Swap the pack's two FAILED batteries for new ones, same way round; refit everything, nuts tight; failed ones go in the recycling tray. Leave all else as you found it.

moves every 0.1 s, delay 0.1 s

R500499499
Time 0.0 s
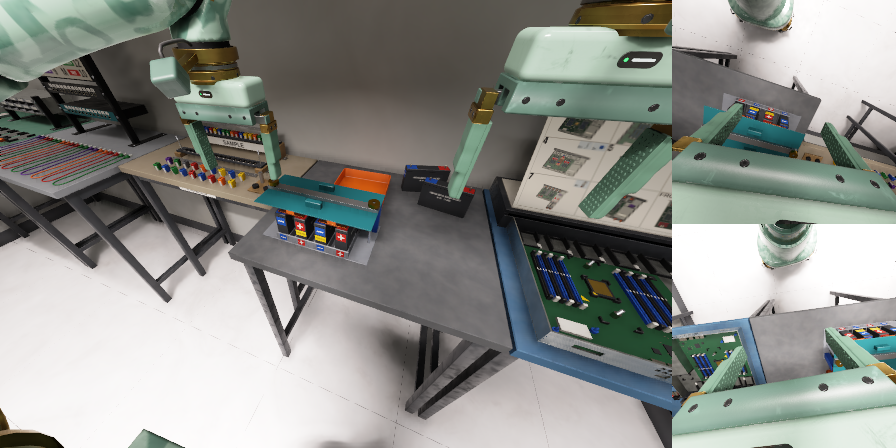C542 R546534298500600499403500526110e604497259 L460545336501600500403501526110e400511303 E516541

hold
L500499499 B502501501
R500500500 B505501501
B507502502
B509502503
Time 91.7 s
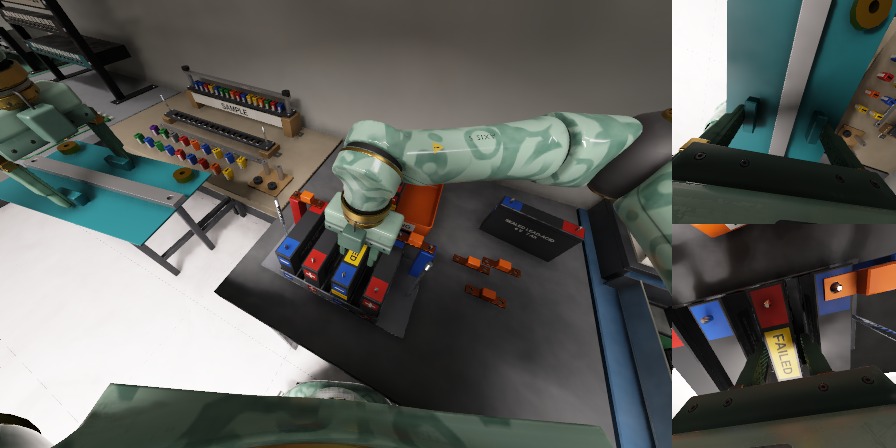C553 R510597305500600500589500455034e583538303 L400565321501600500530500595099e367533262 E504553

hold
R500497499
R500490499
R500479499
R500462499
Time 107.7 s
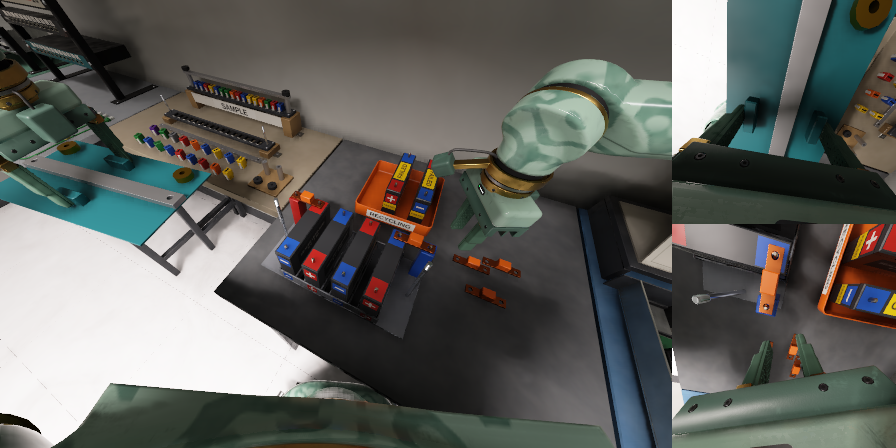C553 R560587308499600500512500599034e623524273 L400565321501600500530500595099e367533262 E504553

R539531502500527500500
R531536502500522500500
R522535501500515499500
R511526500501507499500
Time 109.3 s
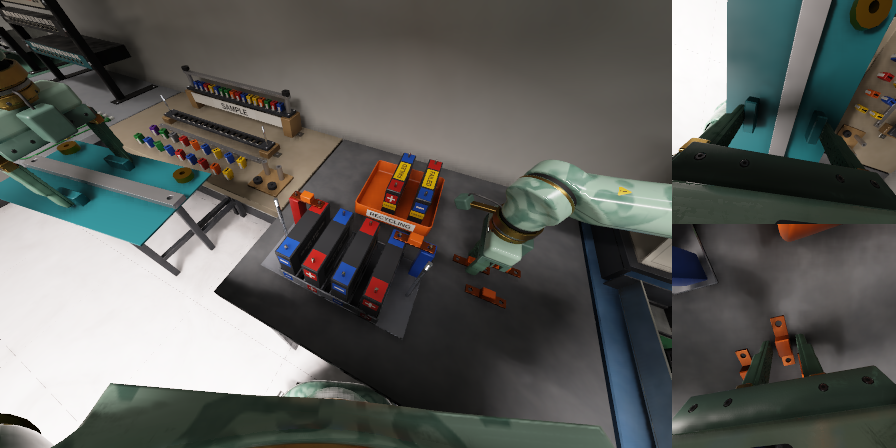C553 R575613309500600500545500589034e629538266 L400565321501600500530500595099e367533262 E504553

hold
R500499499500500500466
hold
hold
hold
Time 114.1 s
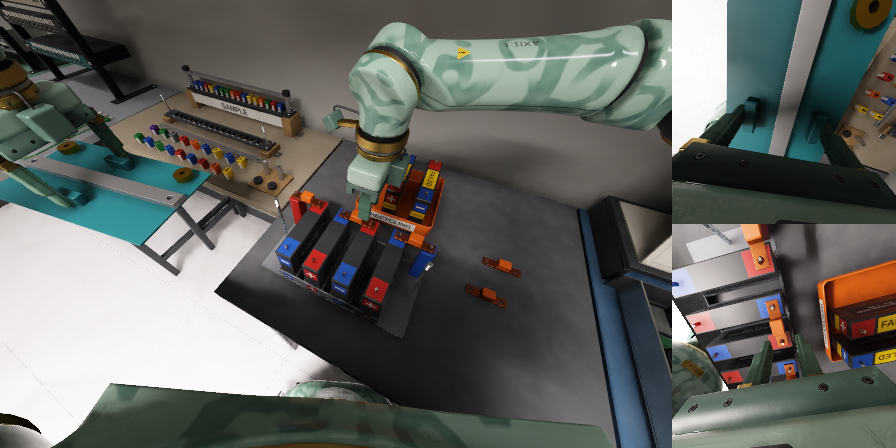C553 R517580320500600500544500590032e585521300 L400565321501600500530500595099e367533262 E504553

R551496490500500500503
R551504490
R551508490
R551511490
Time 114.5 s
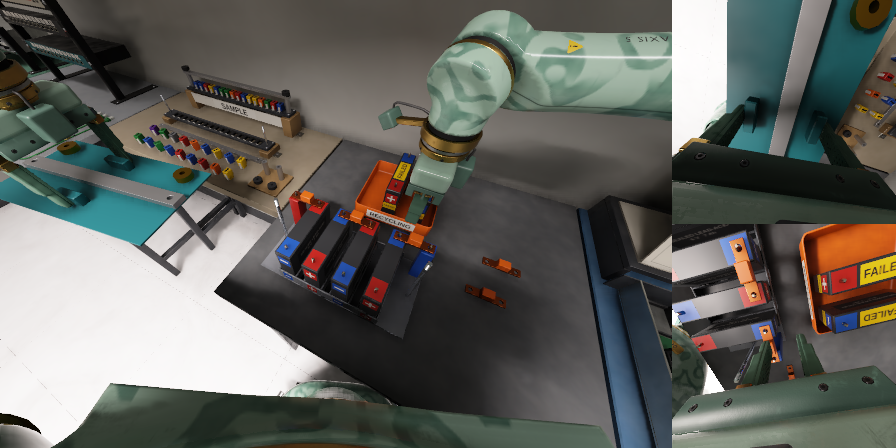C553 R538579316500600501544500590035e603519291 L400565321501600500530500595099e367533262 E504553

R551513491
R551515491
R550517490499501500500
R549518490
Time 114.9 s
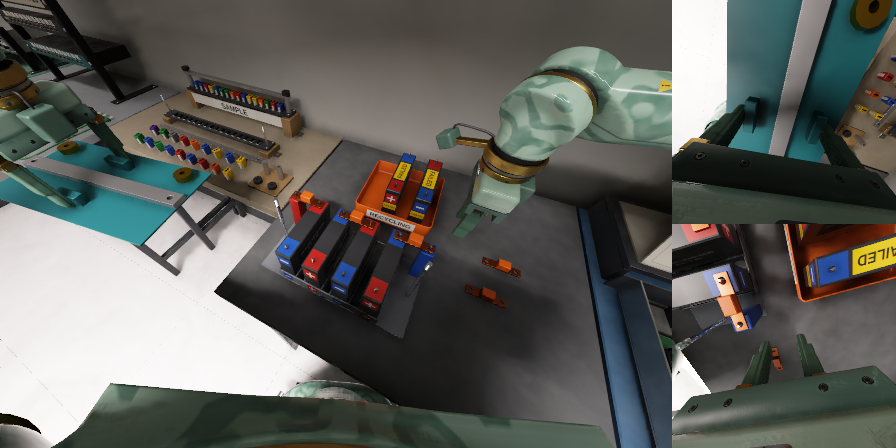C553 R562586312499600500545500589035e623525273 L400565321501600500530500595099e367533262 E504553

R548519491
R547521492
R545525492
R540529492
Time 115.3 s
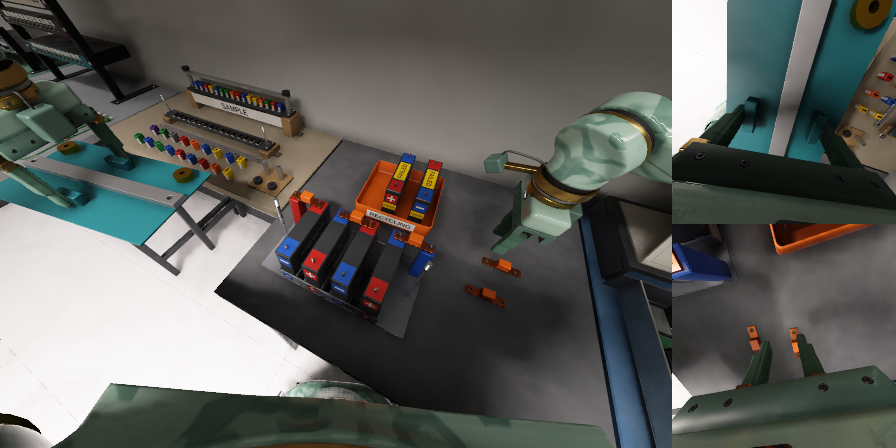C553 R580594310499600500545501589035e631529261 L400565321501600500530500595099e367533262 E504553

R530528494501500499500
R517523497
R506515499
hold
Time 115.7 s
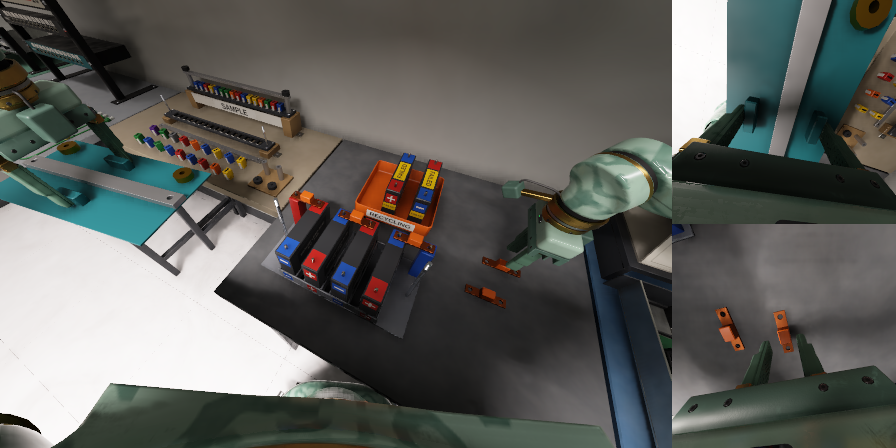C553 R591605308500600500545500589035e635535252 L400565321501600500530500595099e367533262 E504553

R500501499
hold
hold
R500507499
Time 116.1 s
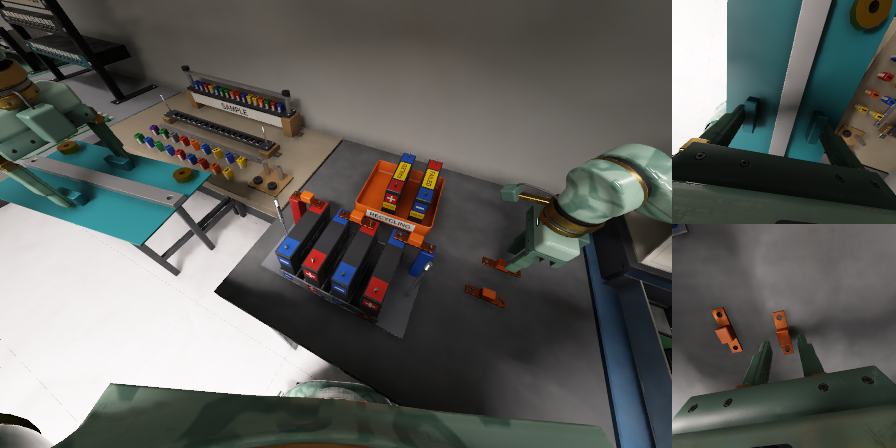C553 R591606308500600500545500589035e635535252 L400565321501600500530500595099e367533262 E504553

R500514500
R501517500
R501516499
R500510499500500500500
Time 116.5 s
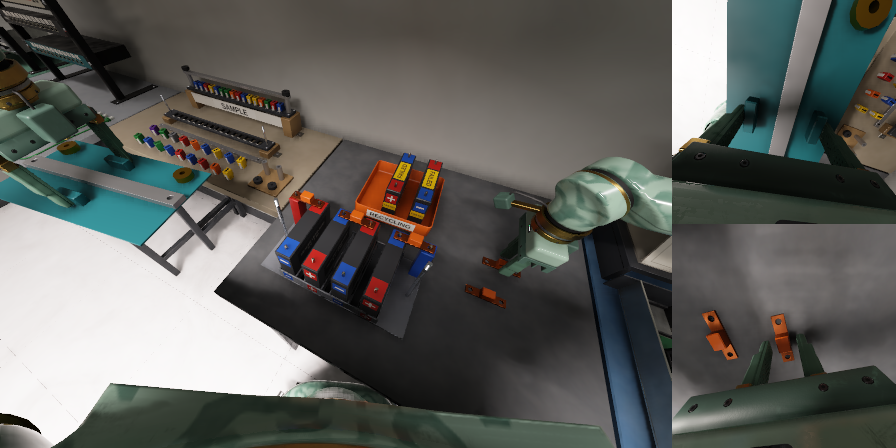C553 R591612308500600500545500589035e635537253 L400565321501600500530500595099e367533262 E504553

hold
hold
R500499500500500500465
hold
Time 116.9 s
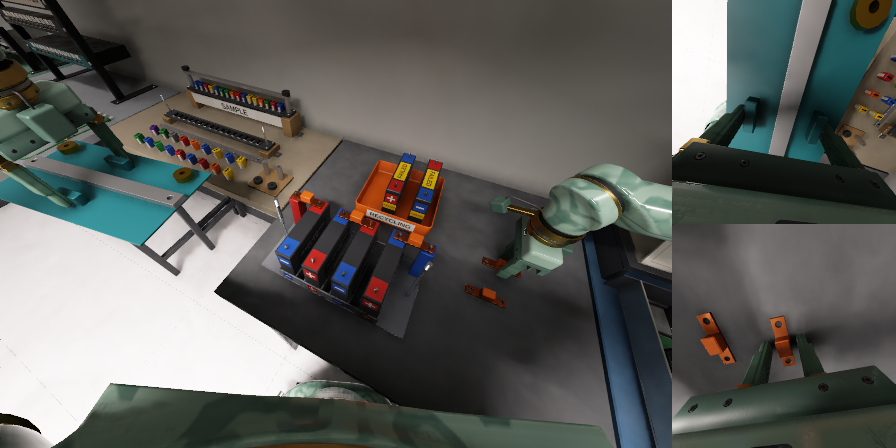C553 R591614308500600500545500589034e635537254 L400565321501600500530500595099e367533262 E504553

hold
hold
R500498499
R500490499
R497480499
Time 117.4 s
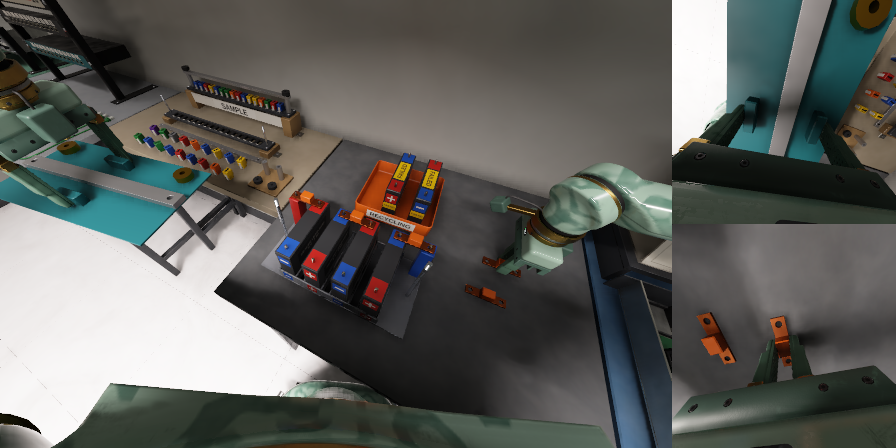C553 R591613308500600500545500589017e635537254 L400565321501600500530500595099e367533262 E504553

R489467498
R479458498
R469457497e493481516
R460461497
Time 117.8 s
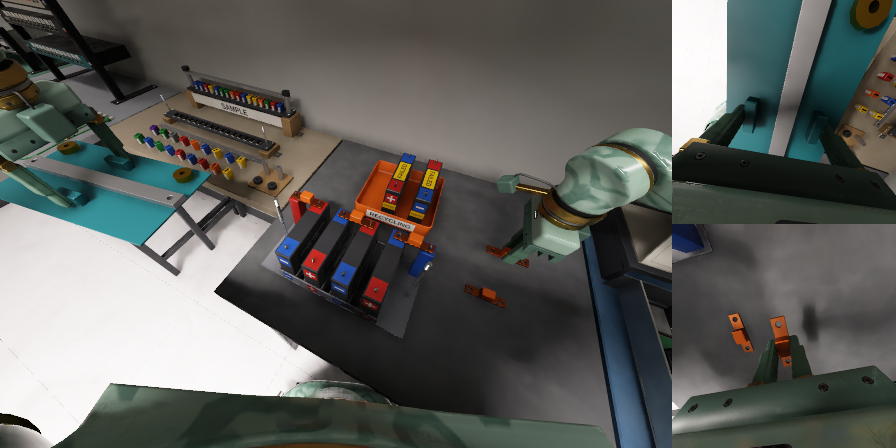C553 R584598307500600500545500589017e634534254 L400565321500600500530500595099e367533262 E504553

R455468497
R451472497
R450477496
R448480496
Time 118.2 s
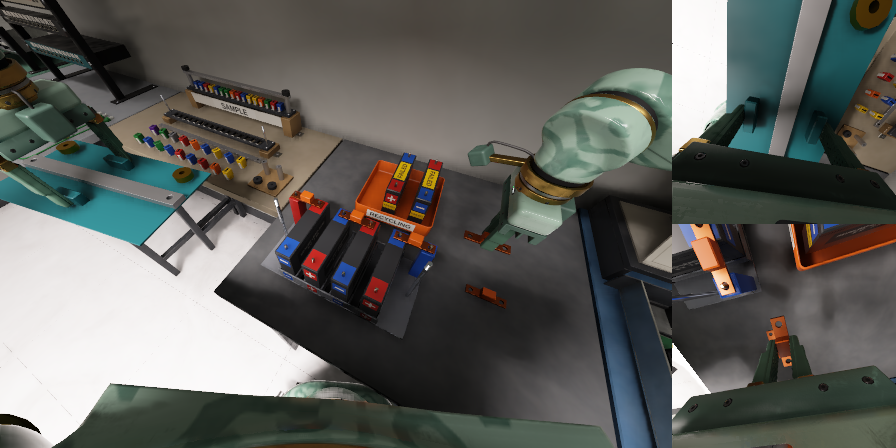C553 R565585306501600500545500589017e628525266 L400565321500600500530500595099e367533262 E504553

R446483496
R446485497
R445487497
R445488497
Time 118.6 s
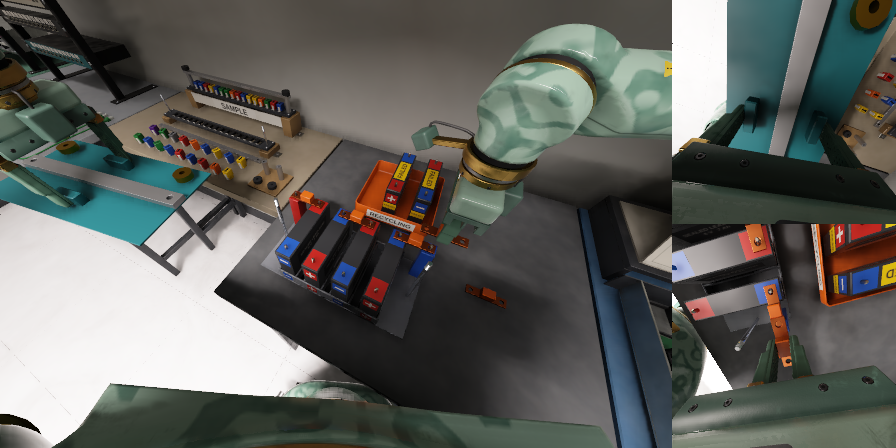C553 R542577304501600500545500589017e614520282 L400565321500600500530500595099e367533262 E504553

R444489496
R445491496
R444493497
R444495497
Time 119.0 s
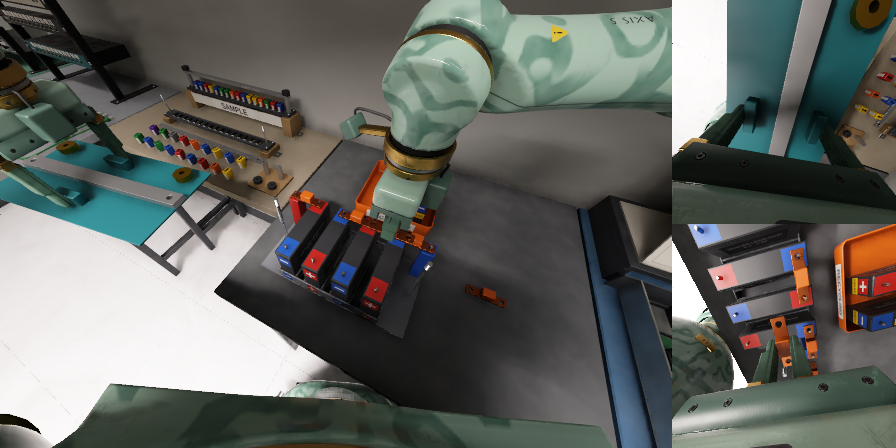C553 R518573303501600500545500589017e593517296 L400565321500600500530500595099e367533262 E504553

R444498497
R444503497
R447512497
R455520498
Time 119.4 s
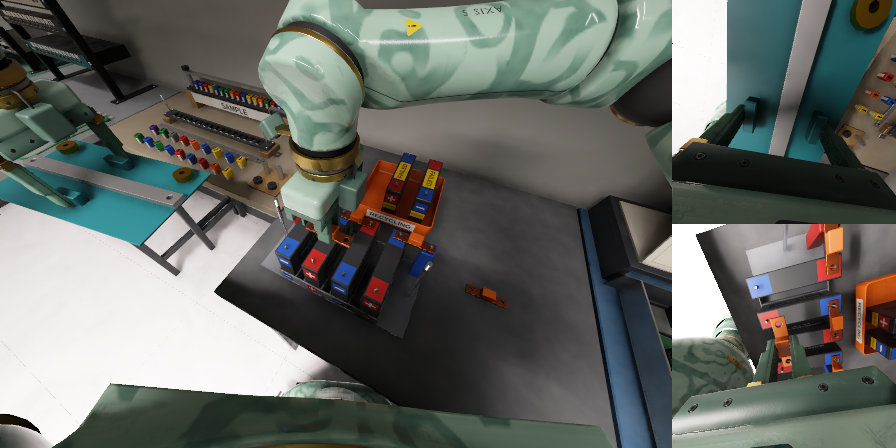C553 R495573301501600500545500589017e569516302 L400565321500600500530500595099e367533262 E504553

R471523499
R486521500
R497513500
R500504500
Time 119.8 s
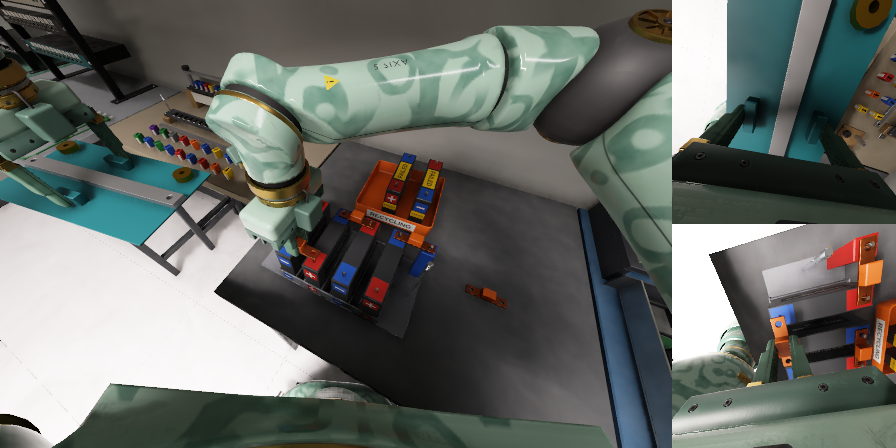C553 R484582301500600500545500589017e556521304 L400565321501600500530500595099e367533262 E504553

hold
hold
R500504500
R500509500
R500510500
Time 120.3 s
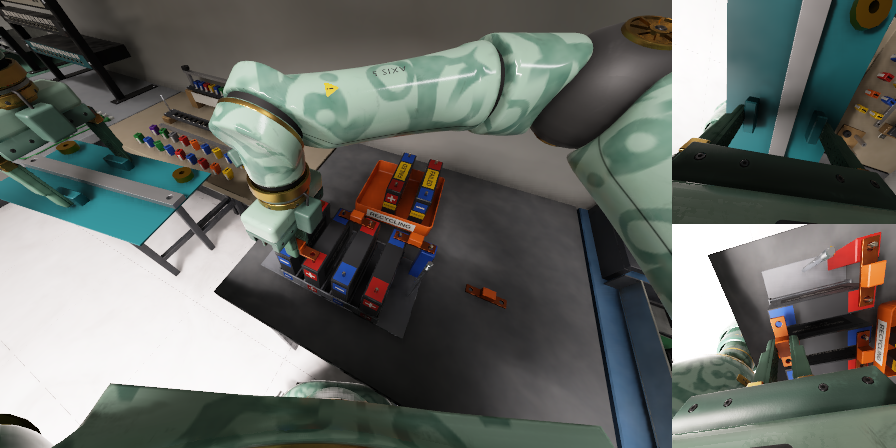C553 R484583301500600500545500589017e556522304 L400565321501600500530500595099e367533262 E504553

R500510499
R501509499
R501507499
hold
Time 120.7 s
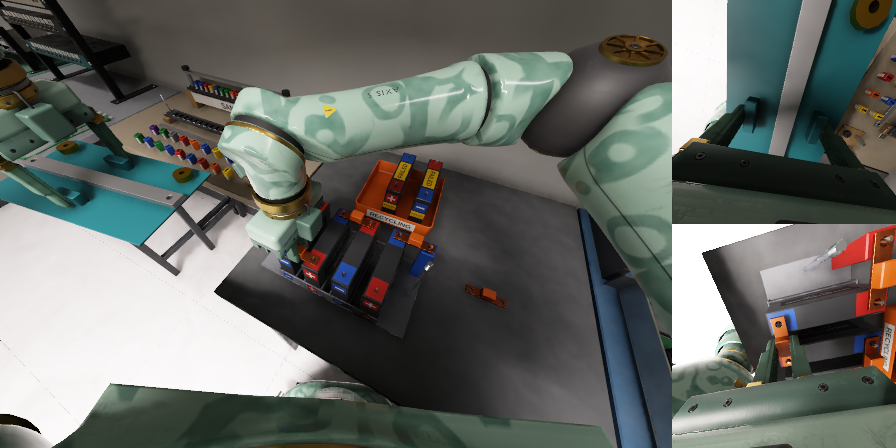C553 R484588301500600500545500589017e556525304 L400565321501600500530500595099e367533262 E504553

R500501499
hold
hold
R500501500500500500515
hold
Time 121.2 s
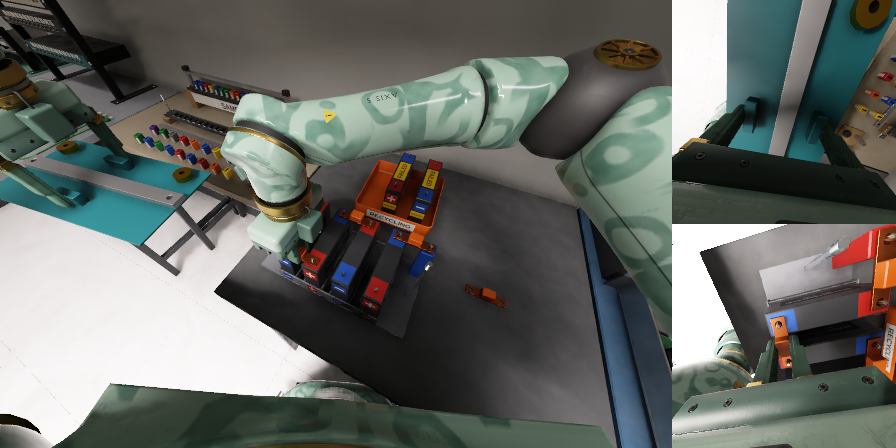C553 R484589301500600500545500589017e556525305 L400565321501600500530500595099e367533262 E504553

hold
hold
hold
hold
R502494499
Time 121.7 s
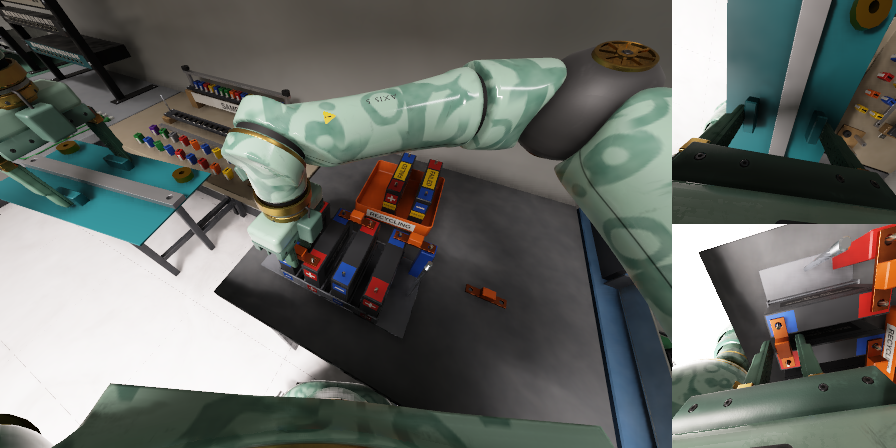C553 R484589301500600500545500589032e556526305 L400565321501600500530500595099e367533262 E504553

R504485498
R514477497
R529472496
R542473495
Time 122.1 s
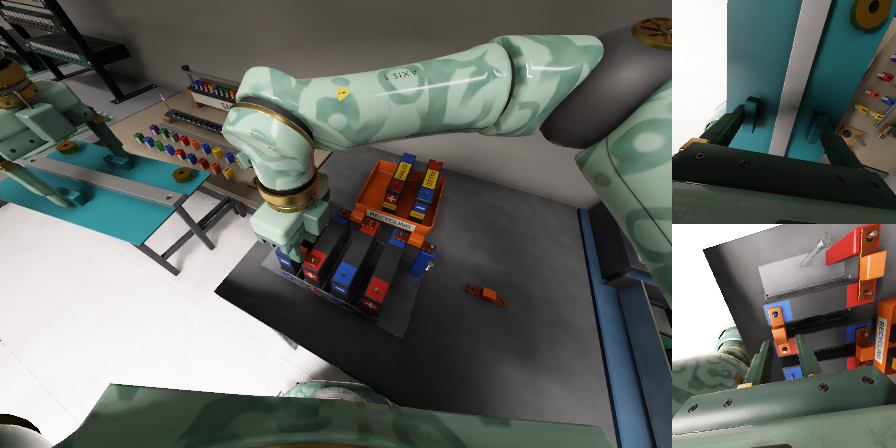C553 R488582300500600500545500589032e559522304 L400565321501600500530500595099e367533262 E504553

R550479494
R555485493500500500503
R556490493
R557494493
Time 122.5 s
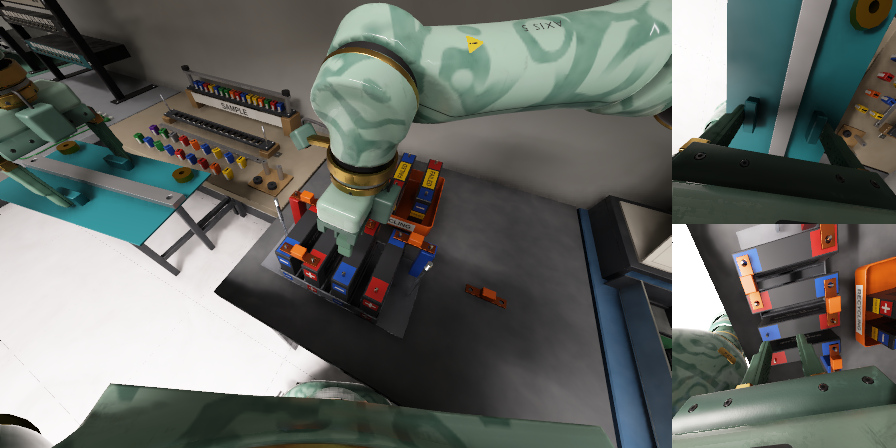C553 R512574298499600501545500589035e585516299 L400565321501600500530500595099e367533262 E504553

R557496493499500499500
R557498493
R557501493
R557504492
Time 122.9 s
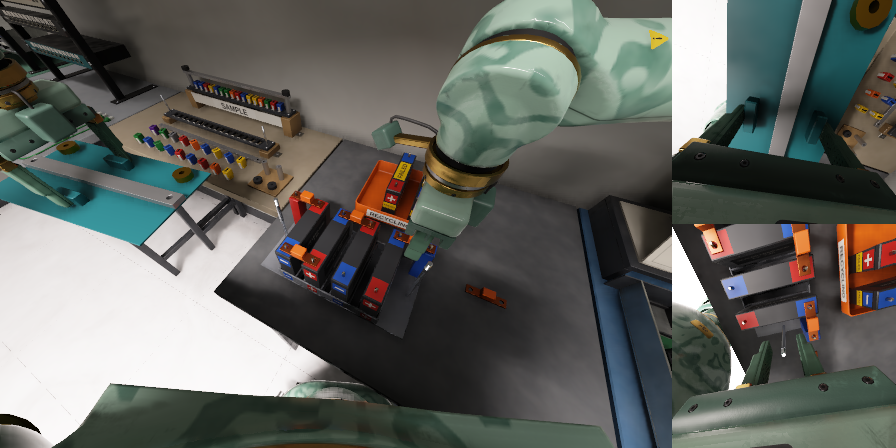C553 R533573296499600500545500589035e603516290 L400565321501600500530500595099e367533262 E504553

R557508492
R556513493500499499500
R554519494
R549527494
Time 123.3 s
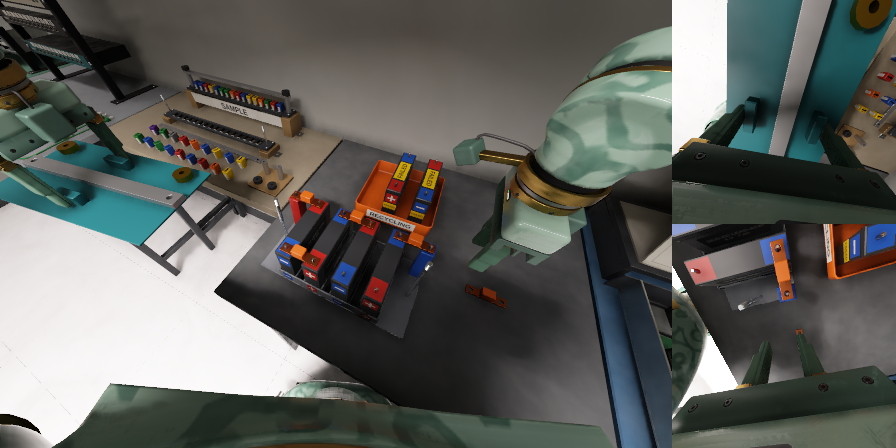C553 R556577294499600500544500590035e623521272 L400565321501600500530500595099e367533262 E504553

R543535495
R535543496
R525548497
R515545497
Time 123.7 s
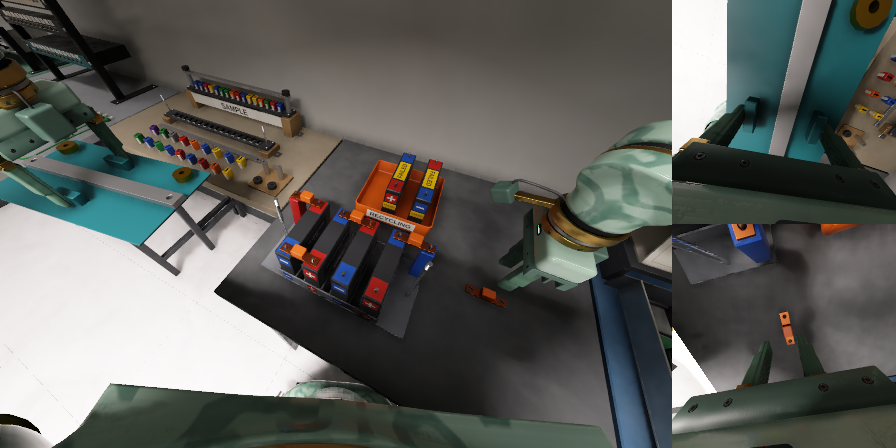C553 R573593292499600500544500590035e634530255 L400565321501600500530500595099e367533262 E504553

R507534498
R503520499
hold
R500501500
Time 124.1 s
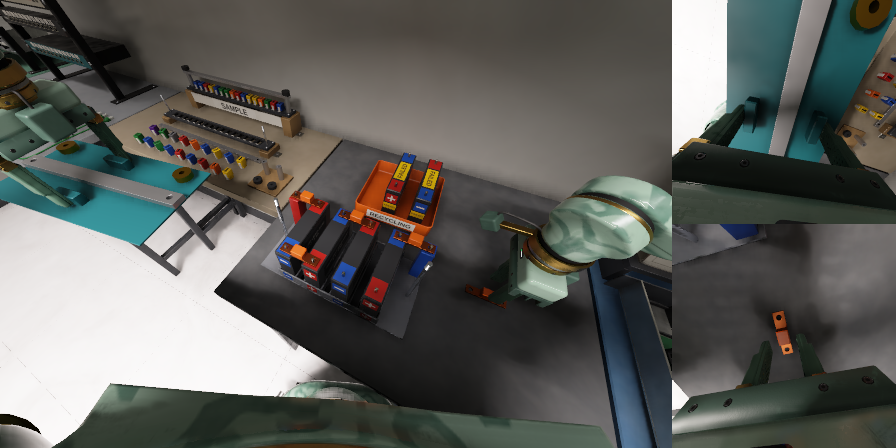C553 R576605292500600500544500590035e635536252 L400565321501600500530500595099e367533262 E504553

hold
R500500499
R500504499
R500511498
R500516498
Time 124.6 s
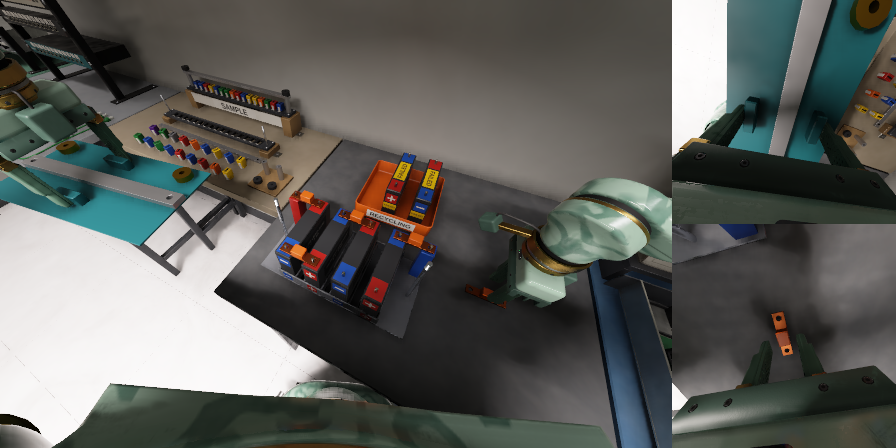C553 R576607292500600500544500590035e635537253 L400565321501600500530500595099e367533262 E504553

R501518499500501500500
R501513499
R500506500
hold
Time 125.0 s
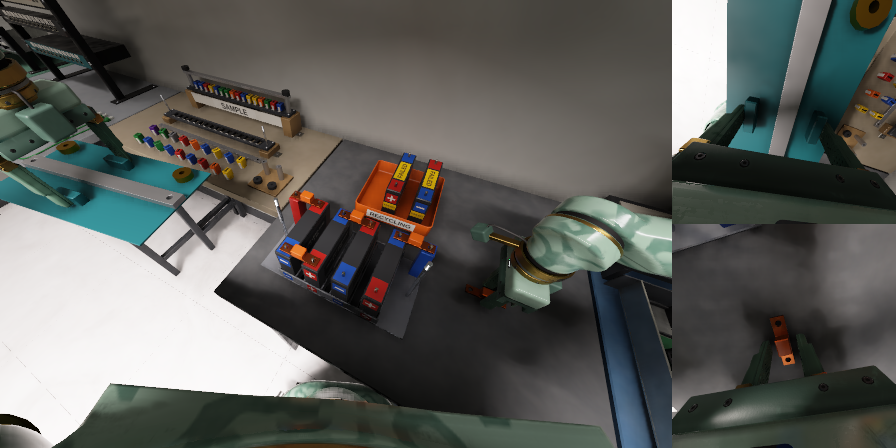C553 R576613291500600500545500589035e635539254 L400565321501600500530500595099e367533262 E504553

hold
R500499499500500500465
hold
hold
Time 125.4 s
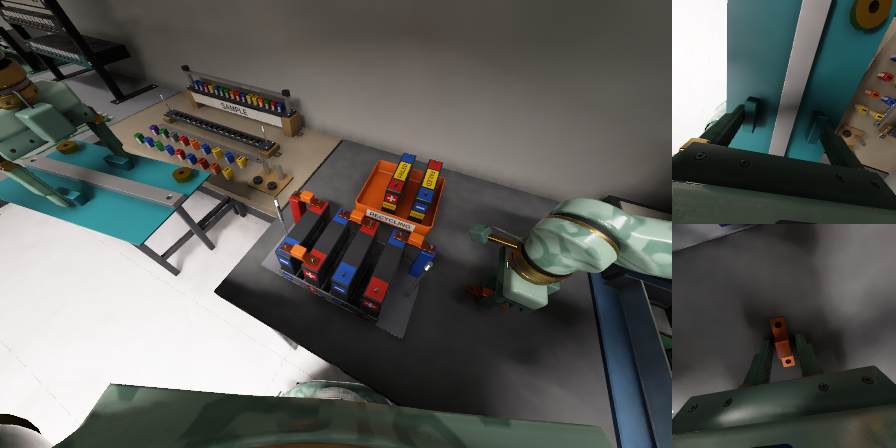C553 R576613291500600500545500589017e635539254 L400565321501600500530500595099e367533262 E504553

hold
R500495499
R500487499e500492499
R498475500
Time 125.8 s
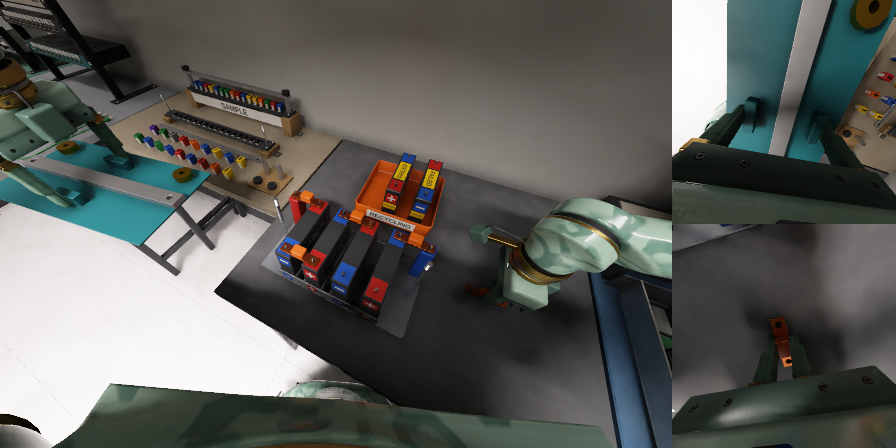C553 R576613291500600500545500589017e635539254 L400565321501600500530500595099e367533262 E504553

R496462500
R491454501
R485452502
R477454503
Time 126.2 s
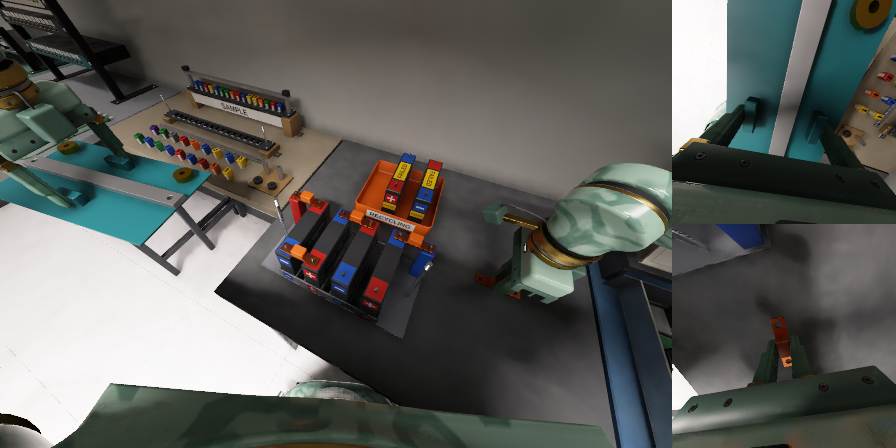C553 R573598292500600500545500589017e634533254 L400565321501600500530500595099e367533262 E504553

R470458503
R463464503
R458470503e473477540
R453478501e467478540
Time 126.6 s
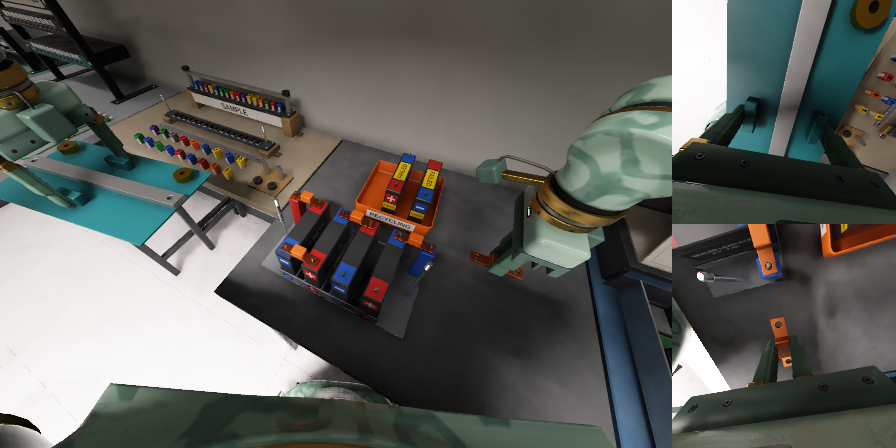C553 R561580293500600500545500589017e628525265 L400565321500600500530500595099e367533262 E504553

R450484500e462484542
R448490498
R448494497
R448498494
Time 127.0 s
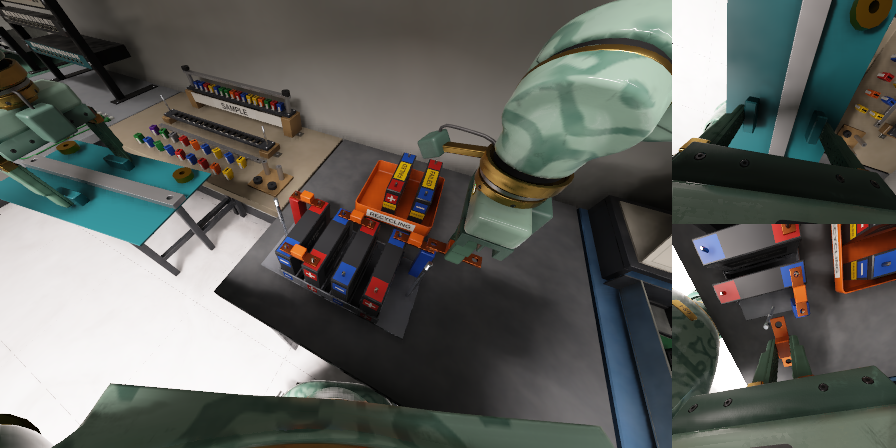C553 R540573293501600500545500589017e612517283 L400565321500600500530500595099e367533262 E504553

R448502491
R452510490
R456519491
R468523492
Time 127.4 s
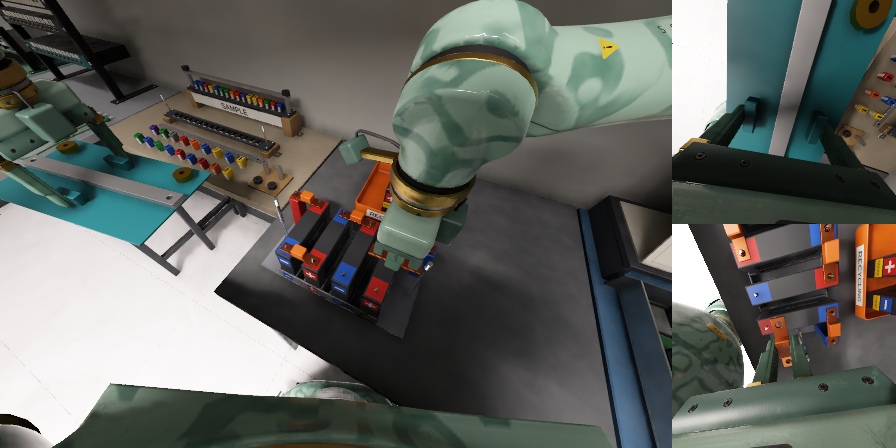C553 R519574290501600500545500589017e591516297 L400565321500600500530500595099e367533262 E504553

R482522495
R494516498
R499508499
hold
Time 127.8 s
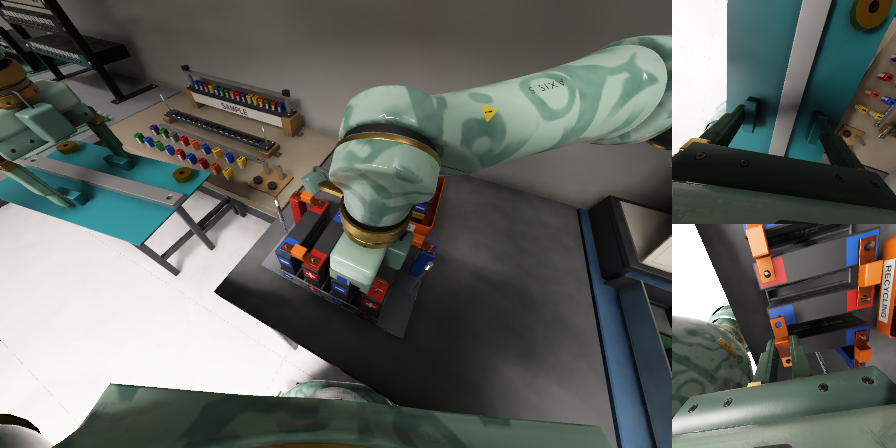C553 R510583288500600500545500589017e581521301 L400565321501600500530500595099e367533262 E504553

hold
hold
R500503499
R500508499500501500500
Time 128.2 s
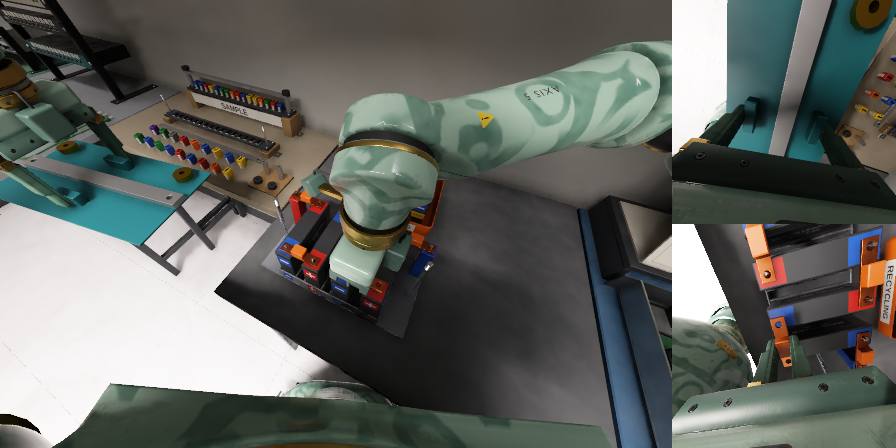C553 R510583288500600500545500589017e581522301 L400565321501600500530500595099e367533262 E504553

R500510499
R500509500
R500508500
R500507499
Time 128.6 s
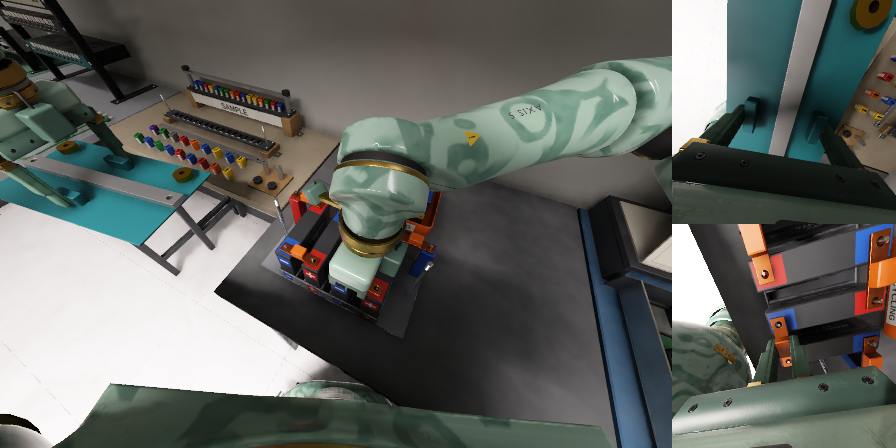C553 R509587288500600500546500589017e580524302 L400565321501600500530500595099e367533262 E504553

R500504499
hold
hold
R500500499500500500515 L507497498
L515497497
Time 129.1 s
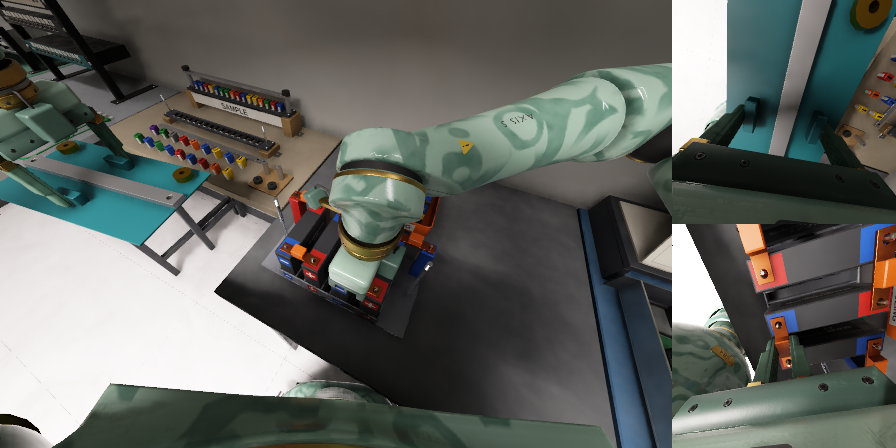C553 R509589288500600500546500589017e580525302 L400565321501600500530500595099e367533262 E504553

L527496496500502500500
R501498500 L538495494
R502491500 L546494492500502500500
R504481502500497500500 L550493492500503500500
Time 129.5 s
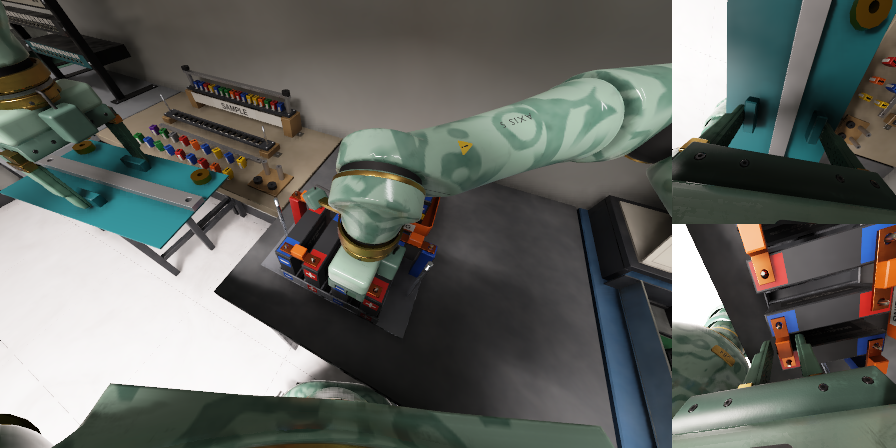C553 R509589288500600500546500589032e580525302 L411564320500600500531500595099e369531266 E504553

R512470507500490500500 L552493492500503499500
R522463514500481500500 L552494492501503499500
R532468521500473500500 L552494491
R538476526500467500510 L552494491500503499500
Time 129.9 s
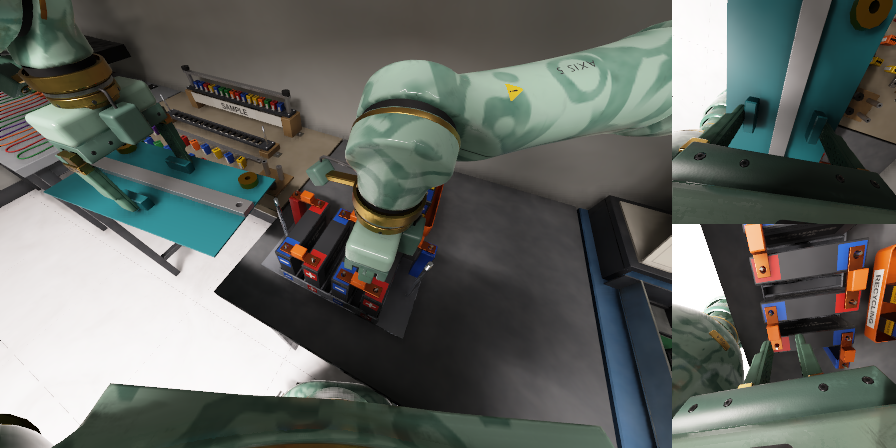C553 R514578291500600500532500595032e586517299 L432562317500600500535500594099e376527278 E504553

R542484529500463500500 L552493492
R542490530500462500500 L552494492500503500500
R542493529501463500500 L552494492500503500500
R543495529501462499500 L552494492500503499500
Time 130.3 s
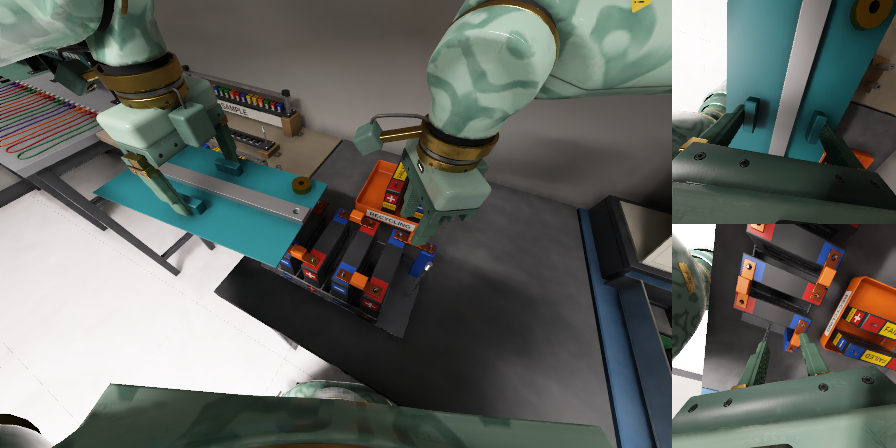C553 R531570304499600499481500598042e602512289 L454560314500600500538500593099e389522291 E504553

R542496529501462499500 L552495492500502499500
R540496529500464499500 L552497492500502499500
R532496522500472499500 L551498493501503499500
R522497515501480499500 L551500492501503499500e549499518
